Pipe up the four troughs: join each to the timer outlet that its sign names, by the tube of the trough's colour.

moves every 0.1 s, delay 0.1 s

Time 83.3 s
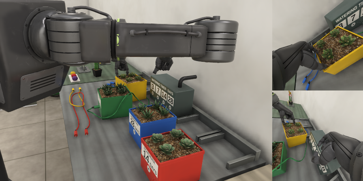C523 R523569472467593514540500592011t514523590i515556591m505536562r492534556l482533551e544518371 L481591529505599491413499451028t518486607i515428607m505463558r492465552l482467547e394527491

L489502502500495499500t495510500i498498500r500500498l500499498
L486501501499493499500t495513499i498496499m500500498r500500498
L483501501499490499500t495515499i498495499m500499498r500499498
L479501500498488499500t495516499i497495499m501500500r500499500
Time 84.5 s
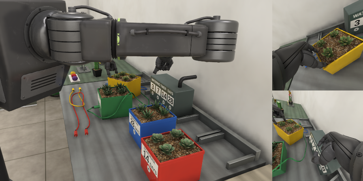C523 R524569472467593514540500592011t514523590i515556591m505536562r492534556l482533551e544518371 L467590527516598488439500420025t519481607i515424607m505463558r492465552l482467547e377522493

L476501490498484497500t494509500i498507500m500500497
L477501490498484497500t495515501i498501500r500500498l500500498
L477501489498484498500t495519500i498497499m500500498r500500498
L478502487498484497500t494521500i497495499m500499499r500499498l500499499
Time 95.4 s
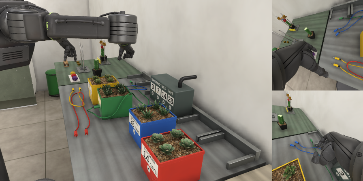C523 R481569530470594518552500585011t514523590i515556591m505536562r492534556l482533551e490518424 L406575550502595469461472412053t512505605i512416605m505463563r492466555l482467550e331499567

B518555487
B517550488
B515543490
B512536492
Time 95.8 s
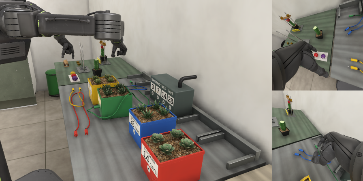C523 R472569545471594519556500583011t514523590i515556591m505536562r492534556l482533551e476518440 L397575568501595469458473414053t512505605i512416605m505463563r492466555l482467550e323499589

B509528493
B507521495
B504512497
hold
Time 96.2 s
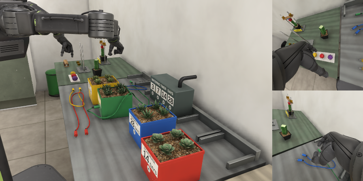C523 R467569553471594520557500582011t514523590i515556591m505536562r492534556l482533551e469518449 L393575577500595469456472414053t512505605i512416605m505463563r492466555l482467550e319499601

hold
R502512500500499500500
R504526505500498500500
R505543511500497500500
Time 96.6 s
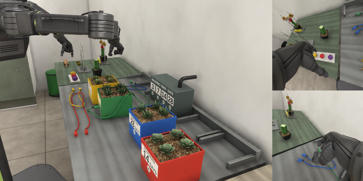C523 R468571553471594520557500582011t514523590i515556591m505536562r492534556l482533551e468518450 L393575577500595470456473414053t512505605i512416605m505463563r492466555l482467550e319499602

R507553515501496500500
R508560515501495500500
R508560513501495500500e496525529
R506555511
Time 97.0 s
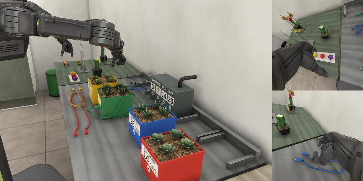C523 R471590558469593518552501585011t514523590i515556591m505536562r492534556l482533551e468526457 L393575577500595469456473414053t512505605i512416605m505463563r492466555l482467550e319499602

R503546509501498499500
R500534506
R498523503
R498512501500500499500
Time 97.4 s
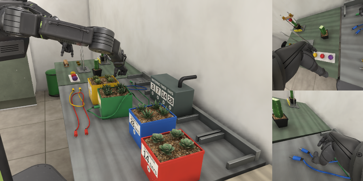C523 R472605562468593518550500587011t514523590i515556591m505536562r492534556l482533551e466534465 L393575577500595470456473414053t512505605i512416605m505463563r492466555l482467550e319499602

hold
hold
R499500499
hold
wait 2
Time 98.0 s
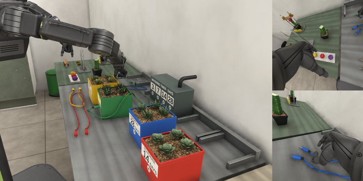C523 R472608562469593518550500587011t514523590i515556591m505536562r492534556l482533551e465536466 L393575577500595469456473414053t512505605i512416605m505463563r492466555l482467550e319499602

R496506502500498500500
R493514504500497500500
R490521505500497500500
R491522505500497500500
R493520503
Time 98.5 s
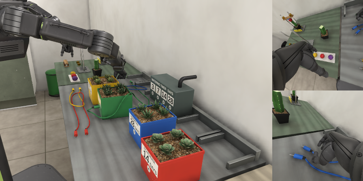C523 R470612563468593517547500588011t514523590i515556591m505536562r492534556l482533551e464538468 L393575577500595470456473414053t512505605i512416605m505463563r492466555l482467550e319499602

R495517502
R496512500
R497507500
hold
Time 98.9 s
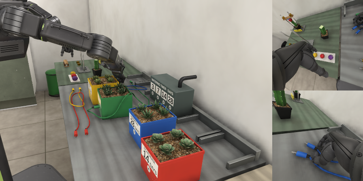C523 R468618564468593516545500589011t514523590i515556591m505536562r492534556l482533551e462542471 L393575577500595470456473414053t512505605i512416605m505463563r492466555l482467550e319499602

hold
hold
Rt500505500i500495500
R499499499
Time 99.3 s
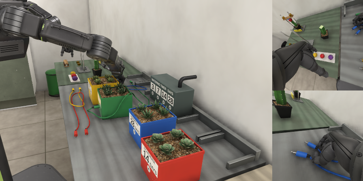C523 R468619564468593516545500589011t514522590i515556591m505536562r492534556l482533551e462543471 L393575577500595470456473414053t512505605i512416605m505463563r492466555l482467550e319499602

Rt501505500
Ri501495500
R499499500i501495500
Rt500502500i501495500
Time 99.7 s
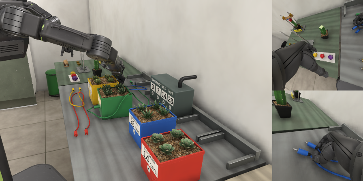C523 R468619564468593516546500589005t514526591i515551592m505536562r492534556l482533551e462543471 L393575577500595470456473414053t512505605i512416605m505463563r492466555l482467550e319499602

Rt500502500i500495500
Rt500503500i500495500
Rt500504500i500495500
Rt500505499i500500499
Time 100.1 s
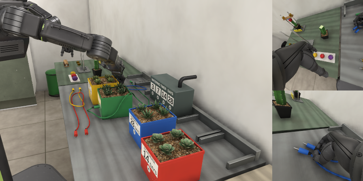C523 R468619564468593516546500589001t515528591i515546592m505536562r492534556l482533551e462543471 L393575577500595469456473414053t512505605i512416605m505463563r492466555l482467550e319499602

Rt500506499
Rt501504498i501495498l500500499
Rt501506496i502491496m500500498r500500498l500500498
Rt502510494i503487493m500500497
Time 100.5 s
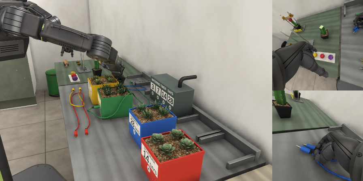C523 R468619564468593516546500589000t514530591i515547592m505536562r492534556l482533550e462543471 L393575577500595470456473414053t512505605i512416605m505463563r492466555l482467550e319499602

Rr500500497l501500498
Rm500500497l501500498
Rr500500498
Rm500500497r500500498l500500498
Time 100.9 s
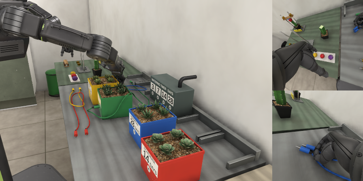C523 R468619564468593516546500589000t514530591i516544592m505536558r492534553l483533548e462543471 L393575577500595470456473414053t512505605i512416605m505463563r492466555l482467550e319499602

R499497499t502515491i503486490r500500498l500500498
R499492499t504523484i505479482m500500497r500500498
R500484497t506527478i507476476r500500498l500500498
R505475492500502500500m500500498r500500498e507484489
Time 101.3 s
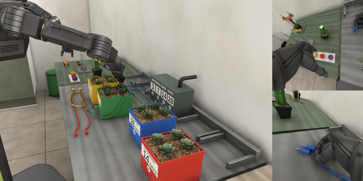C523 R468618564468593516546500589000t514530590i516543591m505536555r492534550l482533546e462542471 L393575577500595469456473414053t512505605i512416605m505463563r492466555l482467550e319499602

R512467484500504500500m500501498l500501498e510478481
R522463472499506500500r499501498
R529461462499508500500
R534463455499510500500t506527478l500501499
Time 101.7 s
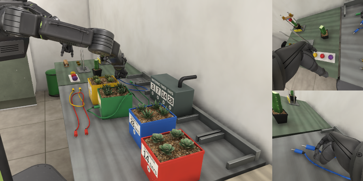C523 R474607558469594518550500587000t514531590i516543591m505537553r492534548l482534544e465535464 L393575577500595469456472415053t512505605i512416605m505463563r492466555l482467550e319499602

R536467451498513500500
R536472449497516500500
R532478449497519501500i507476477r500501499e497482458
R527484452497521501500
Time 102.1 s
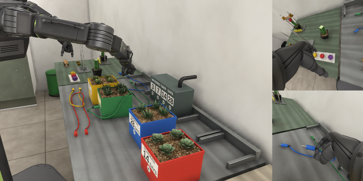C523 R487596541473594520564502577000t513531590i516544591m505537553r491534548l482535543e467528448 L393575577500595469456472415053t512505605i512416605m505463563r492466555l482467550e319499602

R522490455497523501500
R519494458497524501500
R517496460497524501500
R516496461497523501500
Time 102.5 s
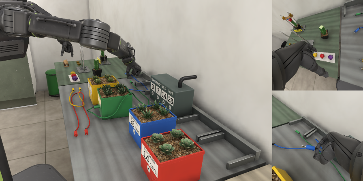C523 R495592526477594524582505556000t513531590i516544591m505537553r491535547l482535543e465524435 L393575577500595469456472415053t512505605i512416605m505463563r492466555l482467550e319499602

R516496461497523501500
R517496460497523501500
R517496460497524502500
R517495460497524502500
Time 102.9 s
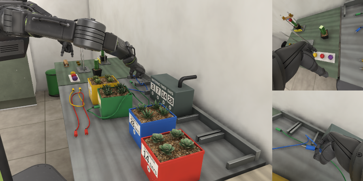C523 R502591512483595527595508531000t513531590i516544591m505537553r491535547l482535543e462523426 L393575577500595469456472414053t512505605i512416605m505463563r492466555l482467550e319499602

R516495461497523502500
R516496461497523502500
R516496462497523502500
R515498463498524502500
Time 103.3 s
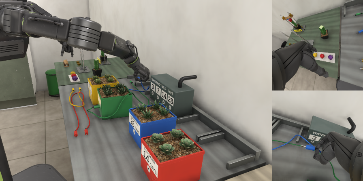C523 R509590498488595528599511502000t513531590i516544591m505537553r491535547l482535543e460522420 L393575577500595470456473414053t512505605i512416605m505463563r492466555l482467550e319499602

R513500465498524503500
R510503468498524503500
R508505472498523503500
R506507474499523503500
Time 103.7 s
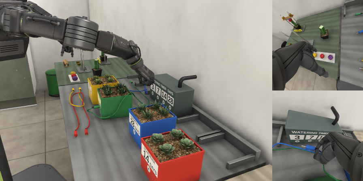C523 R514591486493596529595515473000t513531590i516544591m505537553r491535547l482535543e458521417 L393575577500595470456473414053t512505605i512416605m505463563r492466555l482467550e319499602

R505508476499523503500
R504509477499524503500
R503510478499524503500
R503511479499524503500
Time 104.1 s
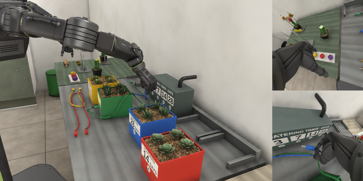C523 R516594478498596529583518447000t513531590i516544591m505537553r491535547l482535543e458522417 L393575577500595470456473414053t512505605i512416605m505463563r492466555l482467550e319499602

R503511479500523503500e504499506
R503511478500523503500e504500507
R503510478500523502500
R503510477500524503500
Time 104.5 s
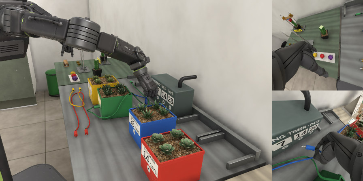C523 R518598470502596529564521426000t513531590i516544591m505537553r491535547l482535543e459522419 L393575577500595470456473414053t512505605i512416605m505463563r492466555l482467550e319499602

R503511478501524503500
R503511478501524503500
R504513480501522502500
R504516483501520502500
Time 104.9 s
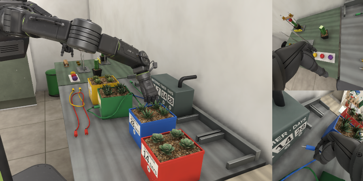C523 R520602462507595529539524411000t513531590i516544591m505537553r491535547l482535543e460523420 L393575577500595470456473414053t512505605i512416605m505463563r492466555l482467550e319499602

R505519487501516501500
R505519493500510501500
R504515497
R501509500500501500500
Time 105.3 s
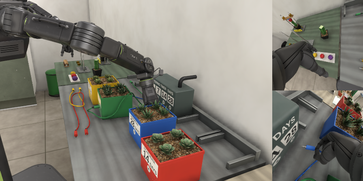C523 R522609458511595528522525406000t513531590i516544591m505537553r491535547l482535543e461526424 L393575577500595470456473414053t512505605i512416605m505463563r492466555l482467550e319499602

hold
R499500500
hold
hold
hold
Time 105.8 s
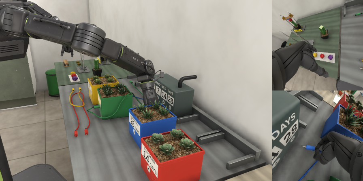C523 R523611458511595528522525406000t513531590i516544591m505537553r491535547l482535543e462527426 L393575577500595470456473414053t512505605i512416605m505463563r492466555l482467550e319499602

R499499500
hold
hold
R499498501
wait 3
R500499500500502499500
R502499501500505498500
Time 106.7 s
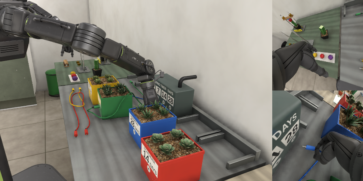C523 R523611459511595528522525406000t513531590i516544591m505537553r491535547l482535543e462527426 L393575577500595470456473414053t512505605i512416605m505463563r492466555l482467550e319499602

R504499503500508498500
R506498504499510497500
R506498504499511497500
R506498504499510497500
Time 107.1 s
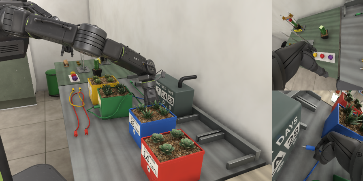C523 R525611459515595527515525404000t513531590i516544591m505537553r491535547l482535543e462528428 L393575577500595470456473414053t512505605i512416605m505463563r492466555l482467550e319499602

R504499503500508497500
R503499502500506498500
R503499502
R504498502
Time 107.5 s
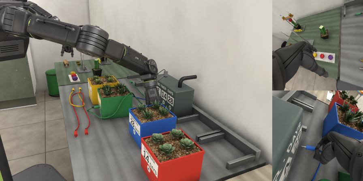C523 R527611460521595525506524403000t513531590i516544591m505537553r491535547l482535543e463529431 L393575577500595470456473414053t512505605i512416605m505463563r492466555l482467550e319499602

R504499503
R504499503
R504499502
R504498502
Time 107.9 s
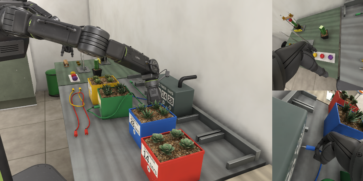C523 R529611461521595524504524403000t513531590i516544591m505537553r491535547l482535543e464530434 L393575577500595470456473414053t512505605i512416605m505463563r492466555l482467550e319499602

hold
R502499502
R502499502
R502499502500498499500
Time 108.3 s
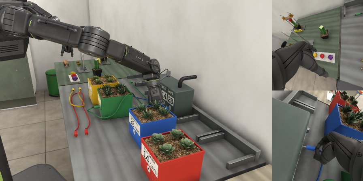C523 R530611462521595524504524403000t513531590i516544591m505537553r491535547l482535543e464530435 L393575577500595470456473414053t512505605i512416605m505463563r492466555l482467550e319499602

R502499501500493498500
R502499500501488497500
R501499500502485496500
R501499500502485496500
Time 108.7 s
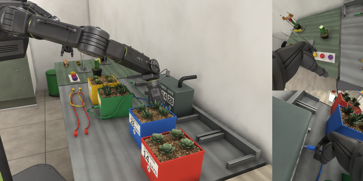C523 R531611462521594526511524403000t513532590i516544591m505537553r491535547l482535543e464530434 L393575577500595470456473415053t512505605i512416605m505463563r492466555l482467550e319499602

R501499501502484496500
R500499501501485496500
R500499502r500501500
R500500503500497499500
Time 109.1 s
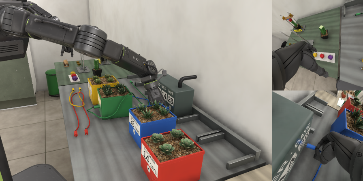C523 R531611461520593531529525408000t513532590i516545591m505537553r491535547l482535543e462529428 L393575577500595470456473414053t512505605i512416605m505463563r492466555l482467550e319499602

hold
hold
R501498503
hold
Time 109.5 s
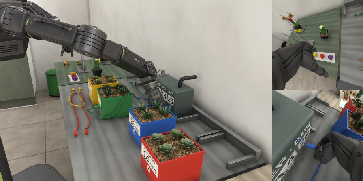C523 R531611462520593532531525408000t513532590i516545591m505537553r492536547l482535543e462529428 L393575577500595470456473414053t512505605i512416605m505463563r492466555l482467550e319499602

hold
R501499503
hold
Ri507474476
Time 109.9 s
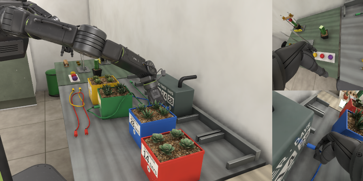C523 R531611462520593532531525408000t513532590i516545591m505537553r492536547l482535543e462529428 L393575577500595470456473414053t512505605i512416605m505463563r492466555l482467550e319499602

hold
R501499503500500500500
R504499505500502501500
R506498507500503501500e505500513
R508498508500504501500
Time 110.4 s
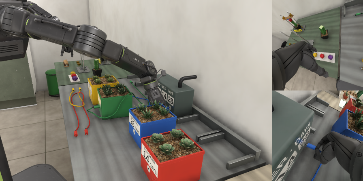C523 R531611462520593531530525408000t513532590i516545591m505537553r492536547l482535543e462529429 L393575577500595470456473414053t512505605i512416605m505463563r492466555l482467550e319499602

R508498508500505501500
R509498509500505501500
R510499509500504501500
R511500509500503501500t507524479
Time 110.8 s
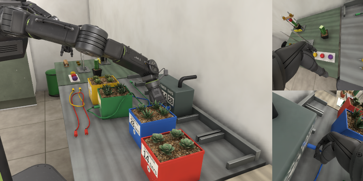C523 R532610463521593530524525406000t513533590i516546591m505537553r492536547l482535543e464529433 L393575577500595470456473414053t512505605i512416605m505463563r492466555l482467550e319500602

R511500509500502501500
R511500509t508523480
R508499506500500500500
R505499504501496497500
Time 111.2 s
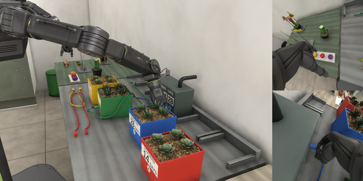C523 R533611464521594529520525405000t511535589i515548591m505537553r492536547l482535543e464530436 L393575577500595470456473414053t512505605i512416605m505463563r492466555l482467550e319500602

R502499501502493494500
R500500499503490491500
R497500498504489489500
R497499499503492492500
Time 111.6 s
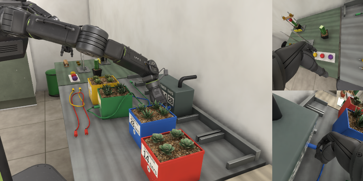C523 R533611464525592532526525407000t511535589i515548592m505537553r492536547l482535543e464529432 L393575577500595470456473414053t512505605i512416605m505463563r492466555l482467550e319500602

hold
R498499500
hold
hold
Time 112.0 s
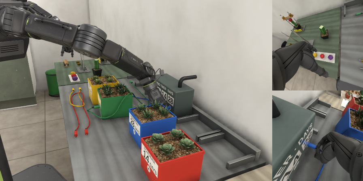C523 R533611463529589536534525409000t512535589i515547592m505537553r492536547l482535543e462528427 L393575577500595470456473414053t512505605i512416605m505463563r492466555l482467550e319499602

hold
Rt506521484i506474479
R499499500t504509493i503486491m500500504r500498502l500500502
Rt502495501i500502499m500498507r500499504l501498506
R499499500500500500500t502489501i499509500m500500506r500499505
R499498500t501489501i498511500m500500503r500499504l500499503
